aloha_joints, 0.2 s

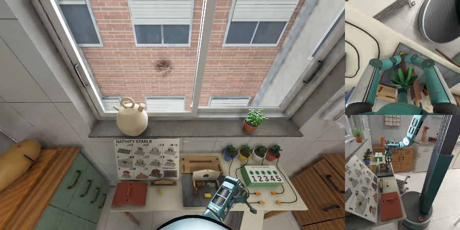R joints 20 13 70 -31 -59 -124, 453 -182 61, -1 3 -100, -41 91 4, 10, tips 0 -12 152, 12 7 153, -13 7 152. Torso joints 789. Base. Head 25 43. Camera 104 35 949, 66 31 -68, 42 -91 0
[0.348, 0.231, 1.226, -0.538, -1.024, -2.159, 0.07, 0.000, -0.012, 0.152, 0.012, 0.007, 0.153, -0.013, 0.007, 0.152, 0.789, 0.000, 0.000, 0.000, 0.439, 0.751]

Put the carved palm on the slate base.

[0.348, 0.230, 1.228, -0.537, -1.027, -2.161, 0.08, 0.000, -0.014, 0.151, 0.013, 0.008, 0.152, -0.014, 0.008, 0.152, 0.789, 0.000, 0.000, 0.000, 0.438, 0.751]
